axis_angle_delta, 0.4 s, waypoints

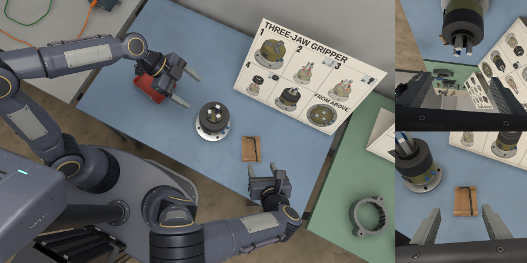R 317 -364 1053, 61 35 -71, 51 -86 1, 59. L 413 -69 1133, 7 -74 -67, 100 10 0, 85. Base. Camera 120 -241 1915, 23 12 -96, 46 -89 0

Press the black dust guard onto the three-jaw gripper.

right position: 0.0 0.0 0.0; rotation: 0.90 0.44 -0.03 0.8
left position: -0.1 0.6 1.0; rotation: -0.02 0.68 -0.73 0.2
base: 0.0 0.0 0.0
